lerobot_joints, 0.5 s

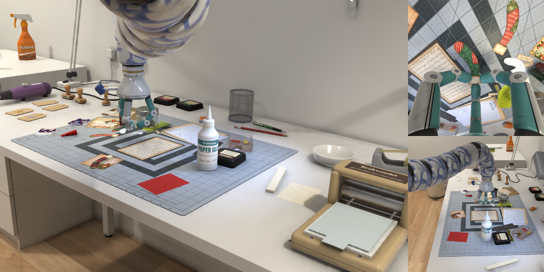R joints -23 23 -15 7 -11 -33 23, 673 374 37, 0 0 -100, 89 46 0, 16, tips 0 -17 133, 14 9 132, -12 7 132. Torso joints 534. Camera -127 -500 415, 75 58 -32, 62 -78 3
{"j1.pos": -23.4, "j2.pos": 23.1, "j3.pos": -15.1, "j4.pos": 7.1, "j5.pos": -10.5, "j6.pos": -33.2, "j7.pos": 22.6, "grip.pos": 11, "thumb_x.pos": 0.0, "thumb_y.pos": -17.2, "thumb_z.pos": 133.0, "index_x.pos": 13.9, "index_y.pos": 8.5, "index_z.pos": 132.2, "middle_x.pos": -12.5, "middle_y.pos": 6.9, "middle_z.pos": 132.2, "t1.pos": 534.0}

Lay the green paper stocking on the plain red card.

{"j1.pos": -12.9, "j2.pos": 17.7, "j3.pos": -24.0, "j4.pos": 12.9, "j5.pos": -28.7, "j6.pos": -37.4, "j7.pos": 15.2, "grip.pos": 9, "thumb_x.pos": 0.0, "thumb_y.pos": -15.2, "thumb_z.pos": 131.8, "index_x.pos": 12.9, "index_y.pos": 7.5, "index_z.pos": 132.2, "middle_x.pos": -11.5, "middle_y.pos": 6.9, "middle_z.pos": 132.2, "t1.pos": 533.9}
